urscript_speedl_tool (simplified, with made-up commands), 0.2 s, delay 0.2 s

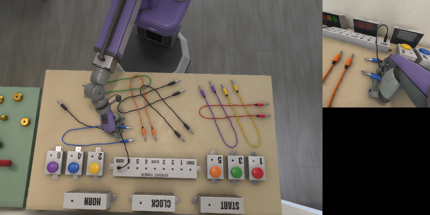R -176 1123 166, 46 89 -5, -10 0 -99, 7, tips 18 29 104, 18 66 105, 7 36 87, -8 31 78, -18 32 70. Base. Camera 1120, 0 97 23, 100 0 0

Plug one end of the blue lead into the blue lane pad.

speedl(in_tool([-0.008, 0.004, 0.000, 0.00, 0.00, 0.00]), a=5)
rq_move(255)
set_thumb([0.000, 0.018, 0.000])
set_index([0.006, -0.018, -0.002])
set_middle([0.000, 0.000, 0.000])
set_ring([0.000, 0.000, 0.000])
set_little([0.000, 0.000, 0.000])
set_base([0.000, 0.000, 0.00])
